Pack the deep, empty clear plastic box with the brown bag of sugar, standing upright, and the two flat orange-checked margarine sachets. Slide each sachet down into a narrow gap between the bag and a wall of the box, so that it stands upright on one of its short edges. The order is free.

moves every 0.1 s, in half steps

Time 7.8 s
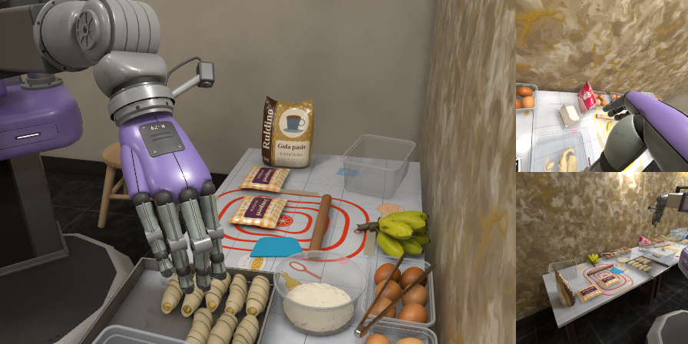C526 R480569353500600500549500413093t515490622i521603619m504605623r487605619l472601598e444522391

R498498501
R502500530501490498500t500504500i500497501m500496500r500496500l500498501
R511502576501476498500t500507500i500494502m500493500r500493500l500495503
R517504613501466498500t500510500i500491503m500490500r500490500l500493504
R520506626503462497500t500505501i500498501m500498500r500495500l500496502
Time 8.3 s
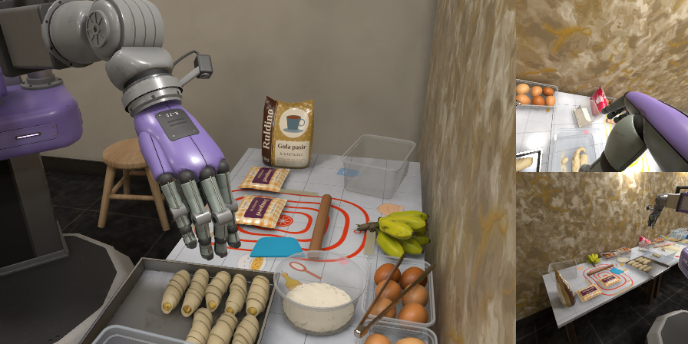C526 R483570368501600500562500422083t515498622i521596621m504597623r488597620l472596602e443523400

R520506626505460497500t501522500i500490502m500493500r500495500l501496502
R520506626505460497500t500501500i500498501m500498500r500499500l501500500
R520504624503460497500t500503500i500497501r500498500l500498501
R520506624505460497500t500493499i500501500m500499500
R520506626505460497500
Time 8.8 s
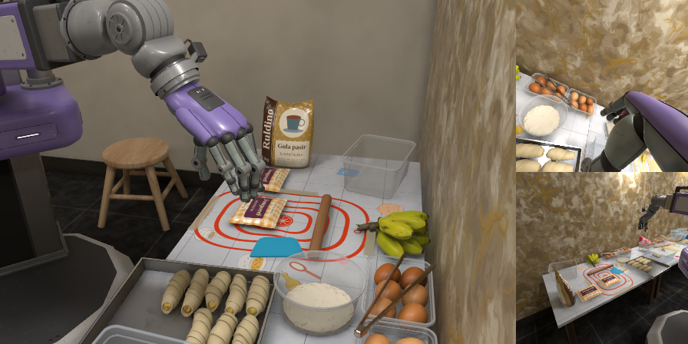C526 R488572399502600503585500447074t515504623i521593622m504594623r488594620l472593603e440525419

R522506627505460497500
R522506627505460497500
R522506625506460500500t500499500
R520506624506460500500
R520506624507460498500
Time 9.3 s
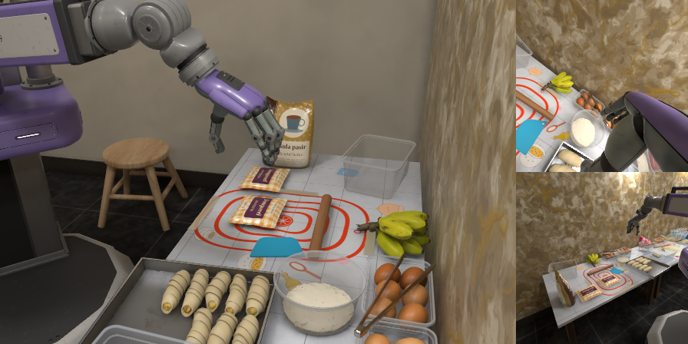C526 R494574430501600506597500477076t515502622i521593622m504593623r488594620l472593603e441526436

R522506627507460498500
R522506627506460500500
R522506627504460499500
R522506627504460499500
R522506627506460500500
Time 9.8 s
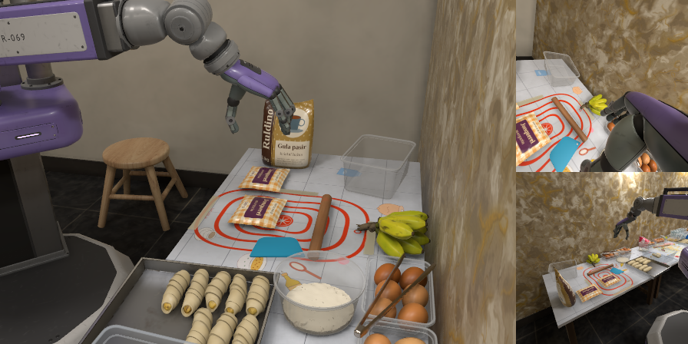C526 R499576460499600509599500510076t515502622i521593622m504593623r488594620l472593603e447528452

R524506628506460502500
R524506628506460502500
R522506625506462500500
R522506625506462500500
R522506625506460502500
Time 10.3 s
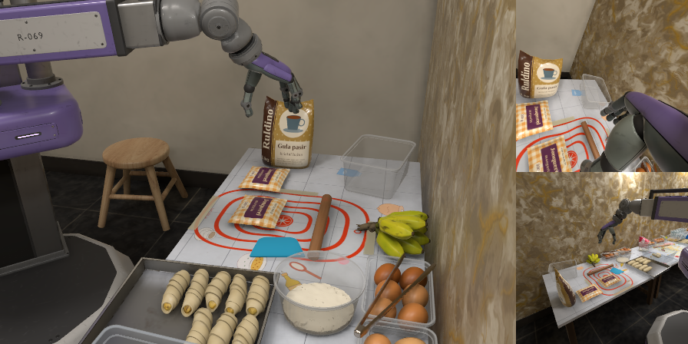C526 R505578492494599511591500542076t515502622i521593622m504593623r488594620l472593603e457530469

R524506628506460502500
R522506625506460502500
R522506627506460502500
R524506626504460501500
R522506625503462503500
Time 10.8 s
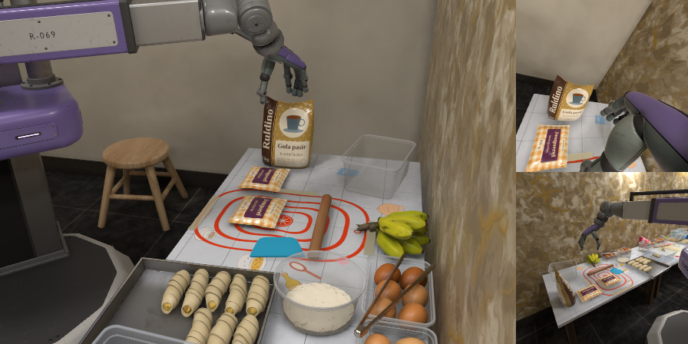C526 R510580522489599511571501570076t515502622i521593622m504593623r488594620l472593603e472531489

R521506621503464503500
R521508616505464504500
R521512608506466502500
R519514601504468501500
R517514599503470503500
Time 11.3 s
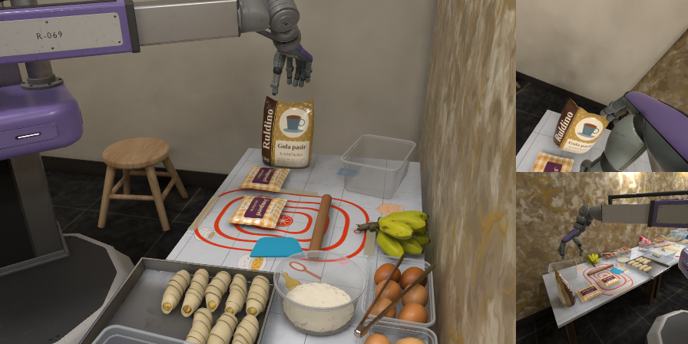C526 R515583549483598509548501588076t515502622i521593622m504593623r488594620l472593603e487534510

R518514597503470503500
R518514597503472503500
R512510572502478501500
R506504537
R500500508
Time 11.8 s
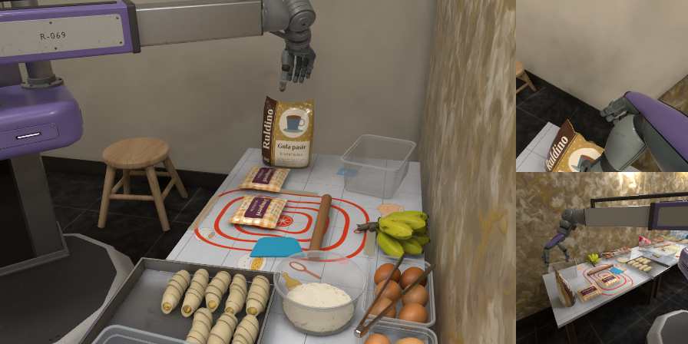C526 R518586566481598506532500595076t515502622i521593622m504593623r488594620l472593603e498537526

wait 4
R499496498
hold
hold
hold
R501496498
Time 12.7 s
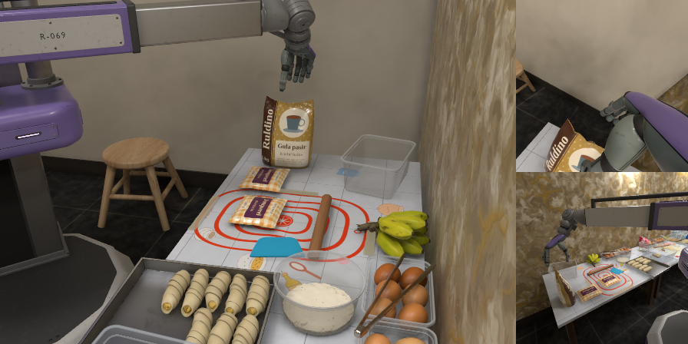C526 R518586566481598507532500595076t515502622i521593622m504593623r488594620l472593603e498537526

hold
Re504502501
Re501504502
Re502506501
Re504506501
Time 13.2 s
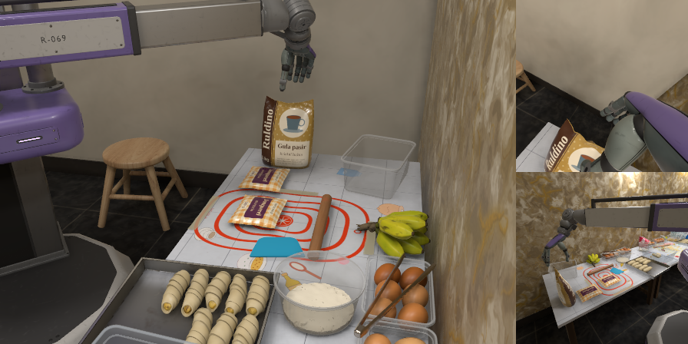C526 R518585566481598507532500595076t515502622i521593622m504593623r488594620l472593603e498537526

R498496499e504506501
Re503506503
Re503508503
Re506510500
Re506508502
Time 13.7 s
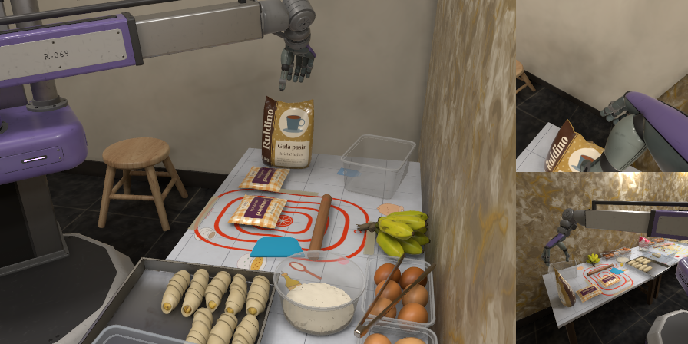C526 R518585566481598507532500595076t515502622i521593622m504593623r488594620l472593603e498538526

R501498498e506508502
Re504506501
Re504508501
R498500499
hold
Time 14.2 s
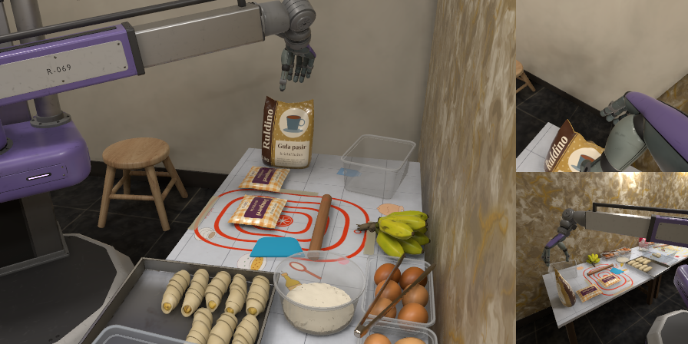C526 R518585566481598507532500595076t515502622i521593622m504593623r488594620l472593603e498540526

hold
hold
hold
hold
R500528500r500499500
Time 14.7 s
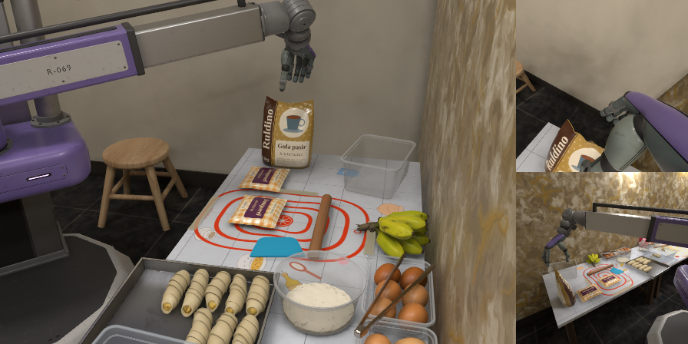C526 R518586566481598507532500595076t515502622i521593622m504593623r488594620l472593603e498540526

R500558500t500502500i500498500m500499500l500499501
R498578501t500503500r500497500
R498576499t500513500i500494501m500497500r500495500l501497501
R498574499t500502500i500497501r500498500
R501570498500500500500t500502500i500496501m500495500r500497500l500496501
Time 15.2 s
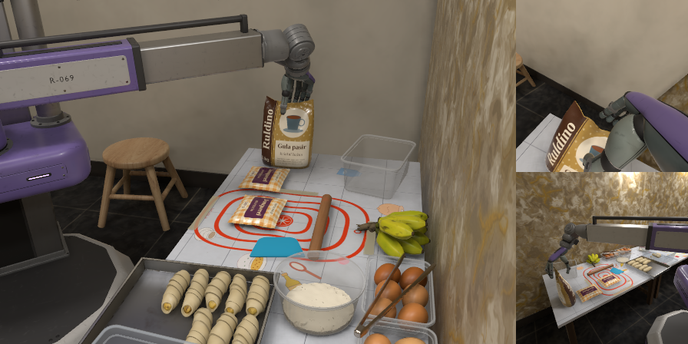C526 R518604566480598507532500595065t515509622i521588623m504591623r488590620l472590604e498554526

R498564499t500499500m500495500r500497500l500498501
R500554500t500508500i500494501m500498500l500498501
R498534499t500498500i500501500m500499500r500500499l500504499
Rt500499500i500501500r500499500l500501500
Rt500511498i500496500m500495499r500495500l500498501
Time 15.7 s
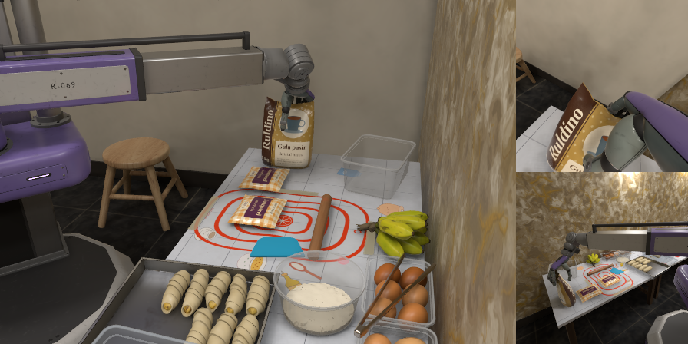C526 R518614566480598507532500595062t515509622i521586623m504587623r488587619l472590604e498564526

Rt500499500i500502500m500499500r500499500l500499500
Rt500503500i500501500m500499500r500499500l500497501
Rt500496500m500498500r500498500
Rt500501500i500498500m500495500r500495500l500496501
Rt500502500r500495500l500496501
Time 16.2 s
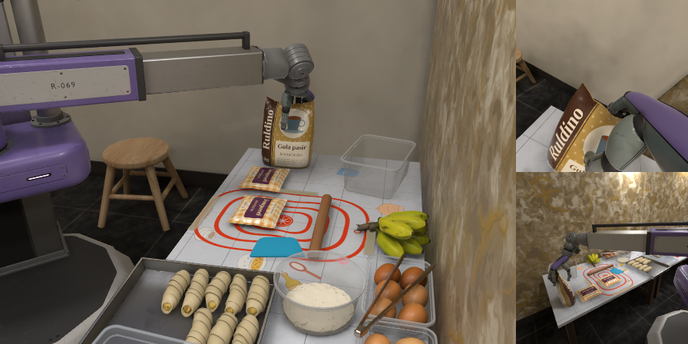C526 R518614566480598506532500595055t515513622i521585623m504582623r488582619l472585606e498564526

Rm500495500r500495500
Ri500498500m500495500r500495500
Rt500502500i500498500m500495500r500495500
Rt500502500i500498500m500495500r500495500l500499500
Rt500502500i500498500m500495500r500495500
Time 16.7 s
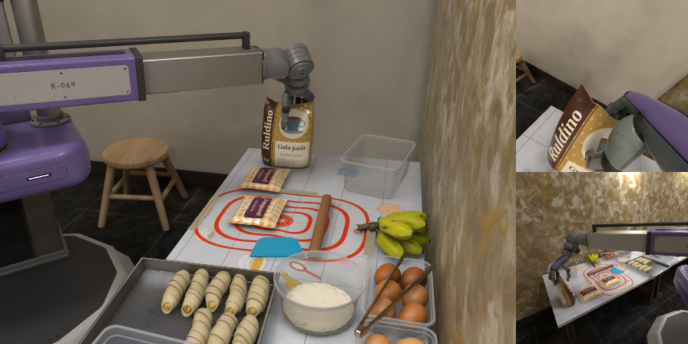C526 R518614566480598507532500595048t515516622i521582623m504576623r488575619l472582606e498564526

Rt500502500m500495500r500495500
Rt500503500i500498500m500495500r500495500
Rm500494500r500495500l500497501
Rt499504500i500498500m500494500r500494500l500494501
Rt499505500m500493500r500494500l501491502
Rt500506499m500493499r500493499l501499500
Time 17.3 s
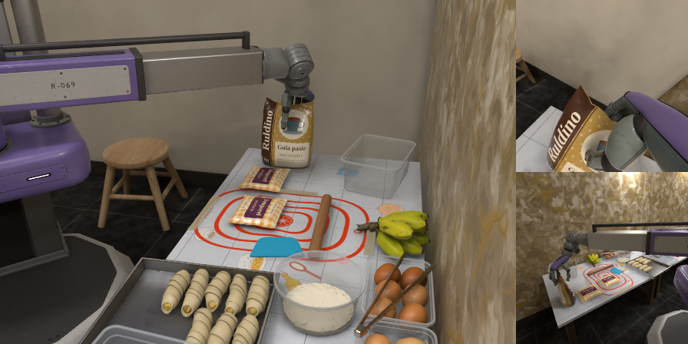C526 R518613566480598507532500595044t515516623i521579623m504572624r487570620l472576607e498564526

Rt500507499i500498500m500492499r500492499l500498500
Rt500503499m500497499r500492499l500496500
Rr500495499l500496500
Ri500498500r500498499l500494500
Rt499503500i500494500l500493500
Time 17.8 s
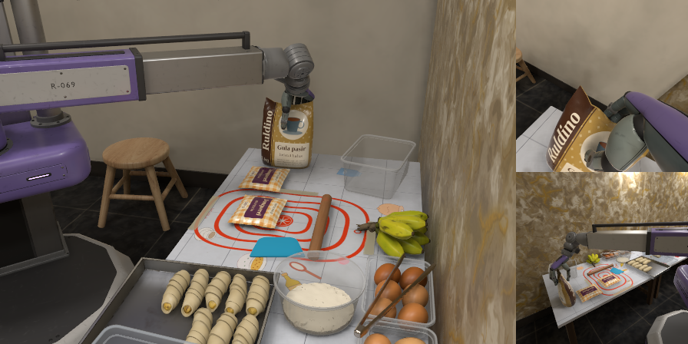C526 R518613566480598507532500595043t516515622i521577623m504570624r487567620l472571607e498564526

Ri500492499l500493500
Ri500492499l500494500
Rt500503499i500493500r501498499
Ri500497500l500496500
Ri500496500l500496500
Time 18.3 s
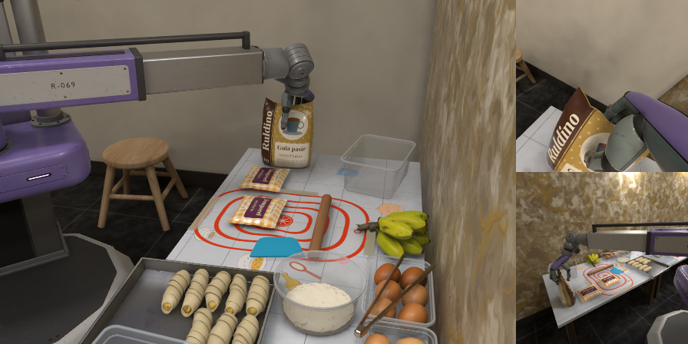C526 R518613566480598507532500595040t515514622i521570623m504569623r487567619l472564608e498564526

Ri500492499r500499500
Ri500493500r499500500l501495500
Rt499505500i500495500l501497500
Rt500517497i499491498m500496498r500498500l501501500
Rt502530492i499484496m500492497r501497499l500501500
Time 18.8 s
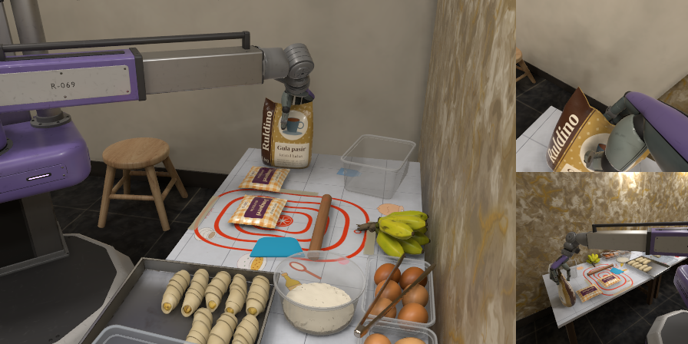C526 R518613566480598507532500595038t515515623i521568623m504568623r487567619l472562608e498564526

Rt504541485i499478493m501488496r501495499
Ri499479494l500498500
Ri499480494m501490497l500497500
Rt503531487l501496500
Rt503531487i500480494m500490497l501496500
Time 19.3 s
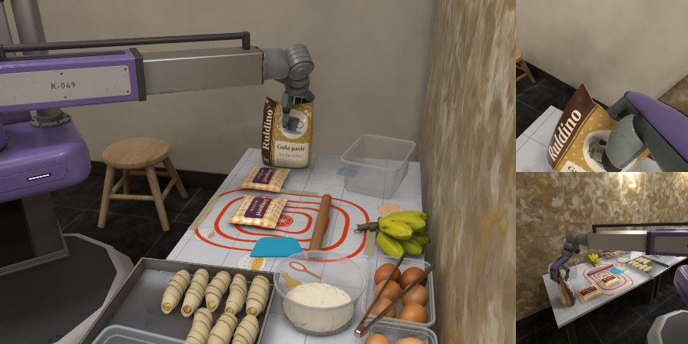C526 R518614566481598507532500595020t515527621i520562622m505562622r488566619l472562608e498564526

Rm500490497l500496500
Rt504532486i499480493m500490497r500496499l500496500
R501490498i498480493m500490497l500495499
R501468498t504533486m500490497
R504442495499504502500i499480493
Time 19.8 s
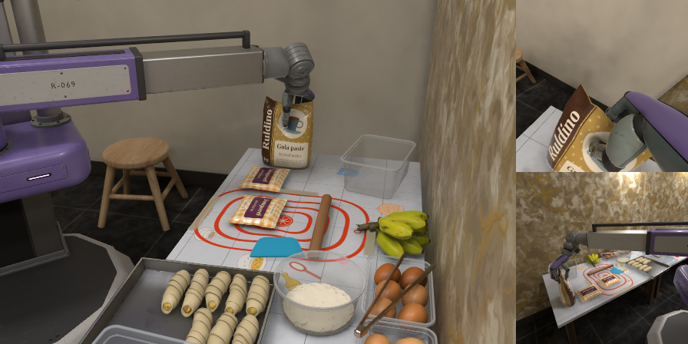C526 R518612566480598506532500595017t515527621i522560622m504559622r487564619l472558608e498563526

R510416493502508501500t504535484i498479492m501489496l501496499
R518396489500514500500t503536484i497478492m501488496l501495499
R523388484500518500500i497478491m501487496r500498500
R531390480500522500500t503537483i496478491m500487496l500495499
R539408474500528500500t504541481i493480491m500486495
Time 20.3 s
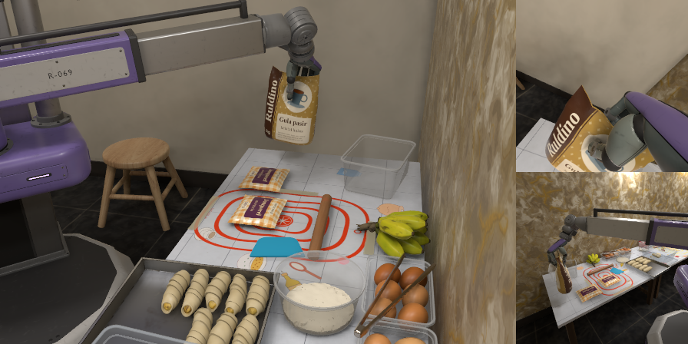C526 R522590563481598509543500590015t516527623i523556621m505557623r487562619l472555607e499544523

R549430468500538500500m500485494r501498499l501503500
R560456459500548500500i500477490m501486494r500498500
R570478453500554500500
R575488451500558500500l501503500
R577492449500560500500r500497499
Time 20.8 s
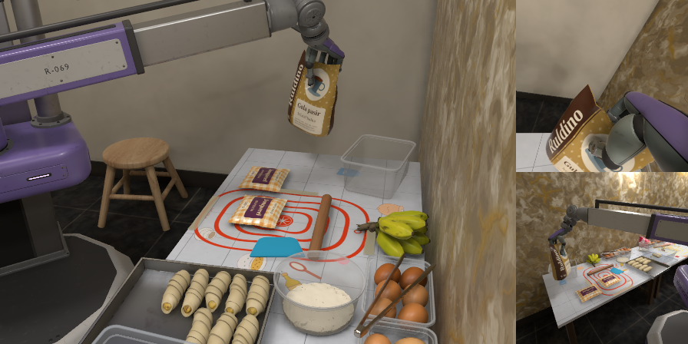C526 R538581554485598516575501566013t515528623i521557622m504556624r487561619l473559607e502536517

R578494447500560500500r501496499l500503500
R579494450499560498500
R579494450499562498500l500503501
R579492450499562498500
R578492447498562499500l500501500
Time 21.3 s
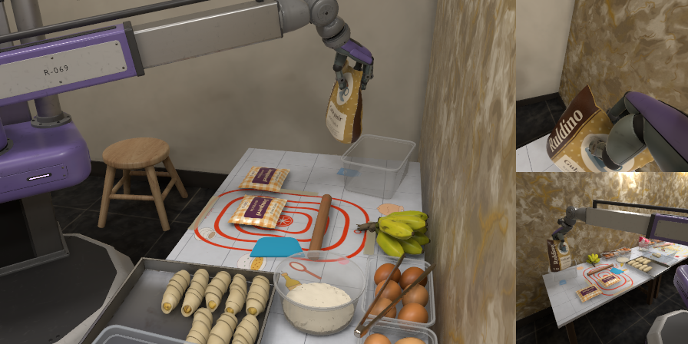C526 R557582542495598521598501520013t515529623i521557622m504556624r488561619l473563608e509536515

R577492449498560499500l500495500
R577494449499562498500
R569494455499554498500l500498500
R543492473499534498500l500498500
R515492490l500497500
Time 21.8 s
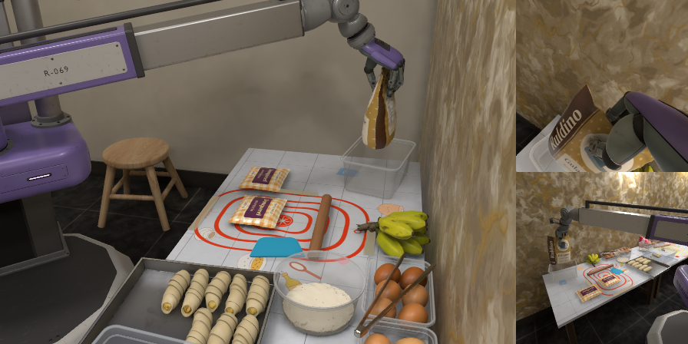C526 R575582531504598521597501476012t515529623i521557622m504556624r488561619l473559608e520536517

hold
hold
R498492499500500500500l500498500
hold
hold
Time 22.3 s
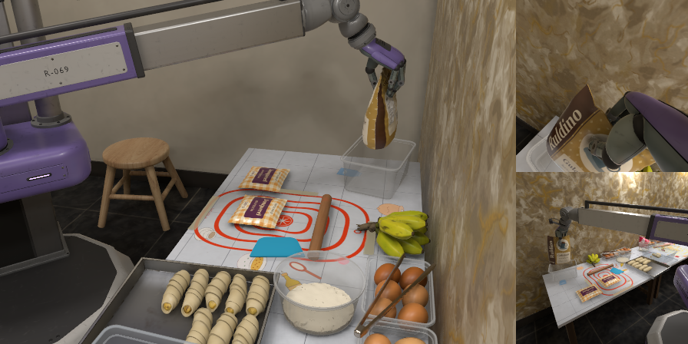C526 R575582531505598520597500475012t516529623i521557622m504555624r488560619l472556607e520536518

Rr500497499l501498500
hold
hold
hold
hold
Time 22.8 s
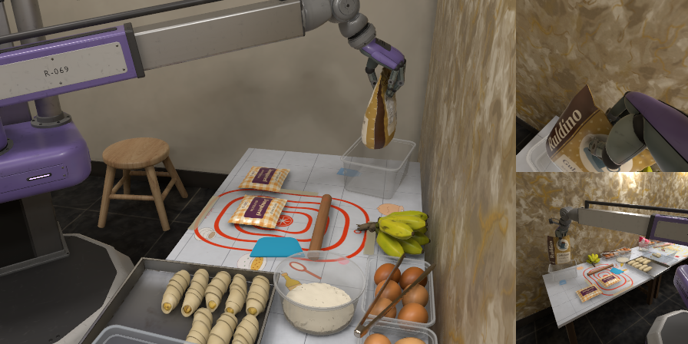C526 R575582531505598520597500475012t516529623i521557622m504555624r488560619l472555607e520536518

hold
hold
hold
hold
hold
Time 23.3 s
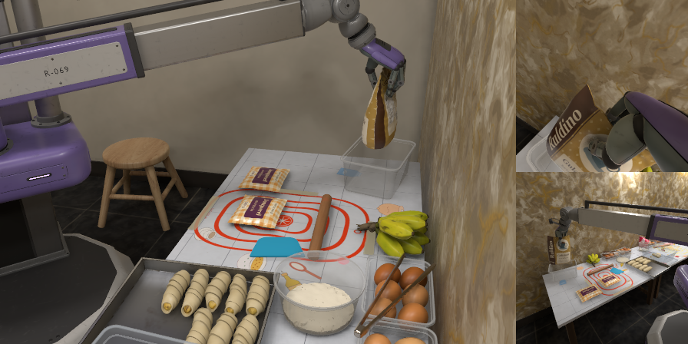C526 R575582531505598520597500475012t516529623i521557622m504555624r488559619l472555607e520536518

hold
hold
R498516508502504501500
R498540514502508501500
R498564514
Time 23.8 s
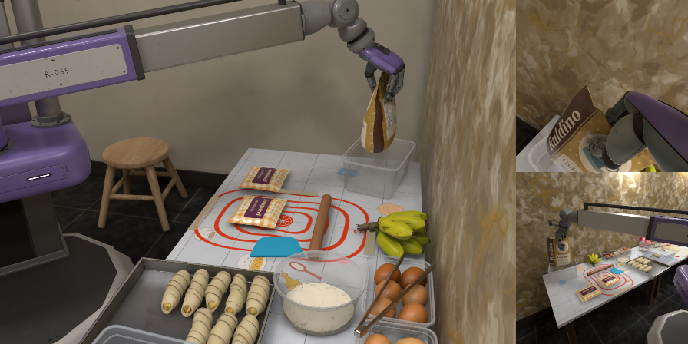C526 R575586533505598520596501473012t515529623i521557621m504555624r488559619l472555607e520540519

R498568506
R498572499
R498568499
R498552499
R498536499
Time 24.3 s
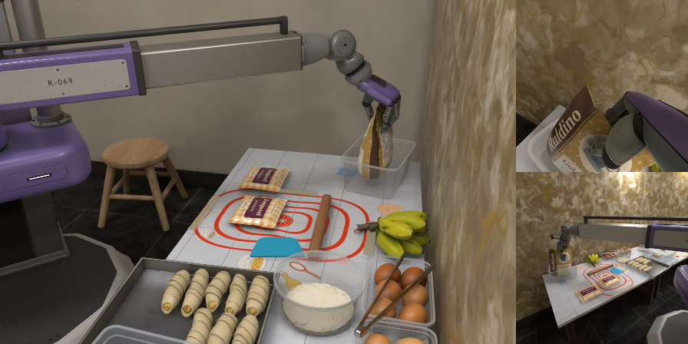C526 R575605533505598520596501472012t515529623i521557621m504555624r488559619l473555607e520556520

R498524499
R498520499
R498510499
hold
hold
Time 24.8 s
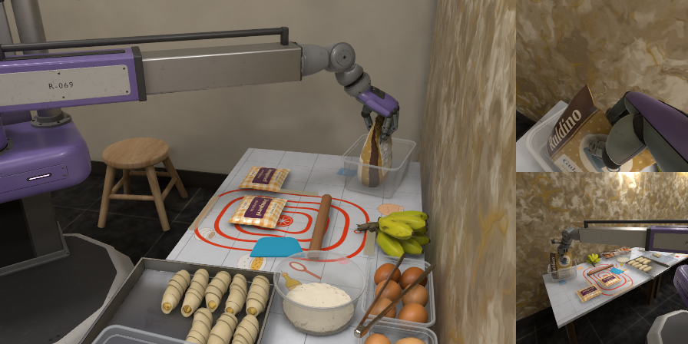C526 R575610533505598520596501472012t515529623i521557621m504555624r488559619l473555607e520561520

R499494498
R499498498
R499502498
R500504500501500498500
R500506500
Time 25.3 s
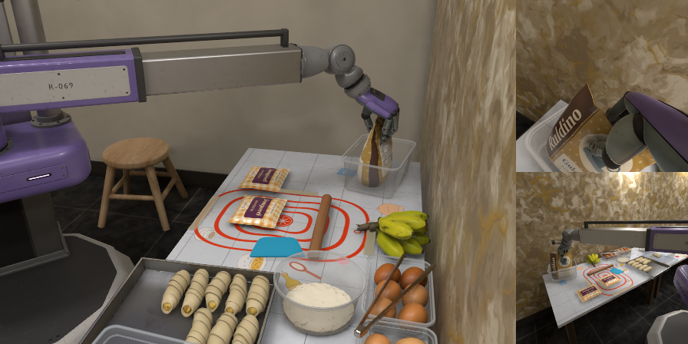C526 R575612533506598520596500472012t516529623i521557621m504555624r488559619l473555607e520562520

R498508499
R498492499
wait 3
R499494498
hold
R498492499
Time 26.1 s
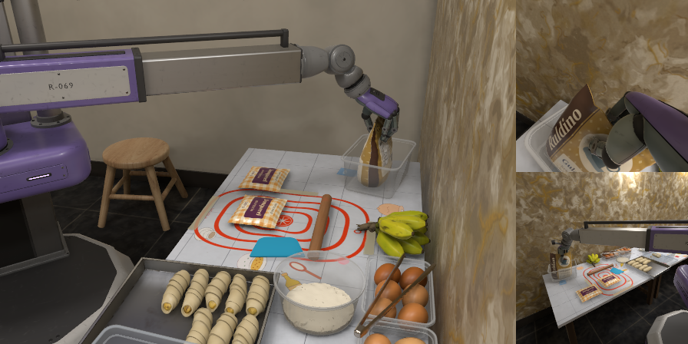C526 R575611533506598520596500472012t516529623i521557621m504555624r488559619l473555607e520562520

hold
hold
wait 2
R500500500500500500500t503533485i499482493m500492496r500501500l499502500
Rt501513495i500500499m500507499r499510501l498511501
Rt499491499i501518502m500518500r499519501l499523500
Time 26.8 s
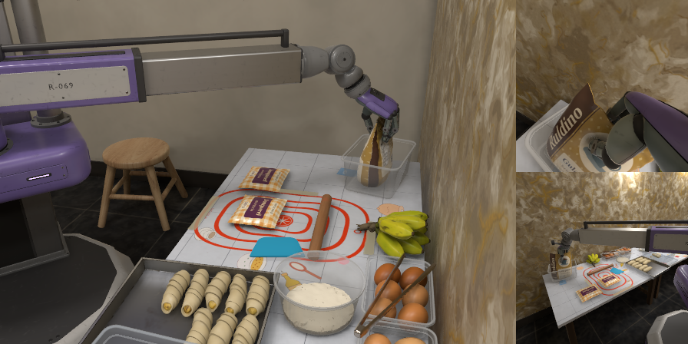C526 R575612534506598520596500472019t516529623i520563623m504562624r488565619l472561608e520562521

Rt499484500i501520501m501520499r500515501
R499496498t499483499i501518499m501517498r500512500
Rt500489500i500513499m500511499r500507500l501509498
Rt500497499i500505499m500505499
Ri500499500m500501500l500504499
